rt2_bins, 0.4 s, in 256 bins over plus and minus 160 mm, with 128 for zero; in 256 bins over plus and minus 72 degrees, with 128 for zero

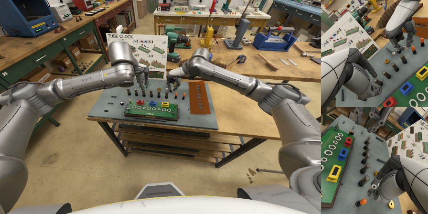R 661 -118 94, 0 0 -100, 52 85 0, 1, tips 17 39 134, 17 63 135, 7 48 70, -11 45 62. L 620 47 163, 0 1 -100, -93 36 1, 12, tips 15 -31 135, 17 -71 135, 7 -47 80, -11 -43 71. Base. Head -4 50. Camera 133 -6 554, 64 -5 -77, -7 -100 0

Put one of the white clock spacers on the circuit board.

0 109 128 138 128 128 101 255 128 133 126 129 123 126 128 129 127 128 130 127 159 85 123 128 129 100 225 128 128 128 128 128 128 128 128 128 128 128 128 128 128 128 128 128
